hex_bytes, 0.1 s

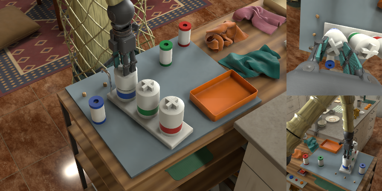R -86 950 1017, 0 100 -1, 60 -1 -80, 44. Camera 1940, -2 74 67, 100 2 0

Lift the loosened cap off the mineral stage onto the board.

7FE7FE8007FC80352EB39
